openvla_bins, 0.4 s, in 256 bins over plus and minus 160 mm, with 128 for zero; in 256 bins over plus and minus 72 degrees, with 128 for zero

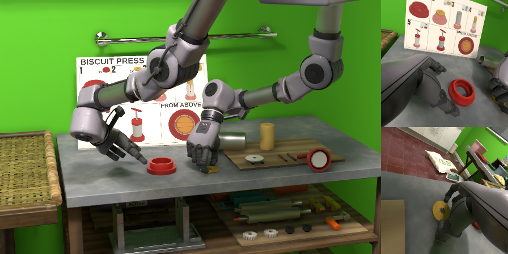R 48 122 1777, 0 96 27, -44 24 -87, 28, tips 15 16 108, 24 76 109, 5 44 70, -11 40 62, -27 38 56. L -144 78 1751, 71 60 37, 30 22 -93, 94, tips 15 9 124, 25 -98 127, 5 -102 125, -11 -40 66, -27 -38 60. Base. Camera 1349, -1 -96 -27

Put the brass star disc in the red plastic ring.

128 121 127 128 128 128 36 128 131 128 127 125 128 128 128 125 128 129 126 128 129 126 128 128 128 128 128 128 250 128 128 128 128 128 128 128 128 128 128 128 128 128 128 128 128 128 128
